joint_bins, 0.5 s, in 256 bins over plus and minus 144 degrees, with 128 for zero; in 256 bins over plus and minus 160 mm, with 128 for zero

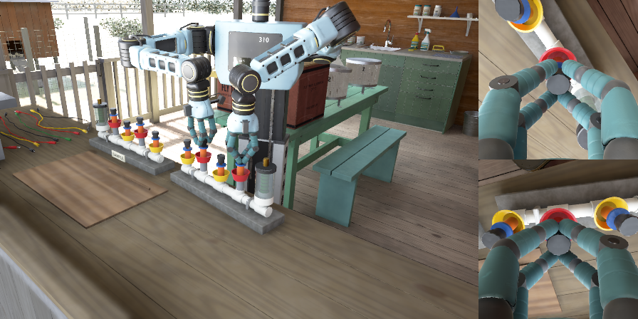R joints 84 34 -91 106 -91 86 -163, 417 -74 1058, -8 5 -100, 57 82 0, 0, tips 19 -7 132, 19 8 132, -19 8 131, -19 -7 131. L joints 113 16 -130 84 -55 63 166, 499 79 1058, -8 -4 -100, -45 89 0, 3, tips 19 11 131, 19 -8 132, -19 -8 131, -19 6 132. Torso joints 833. Base. Camera 1413 355 1465, -88 -27 -40, -31 95 3

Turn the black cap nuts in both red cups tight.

127 130 129 131 125 126 170 0 128 149 113 128 100 102 128 100 102 128 155 102 125 128 133 126 122 134 91 0 128 110 118 128 151 111 128 152 111 128 105 111 128 128 128 128
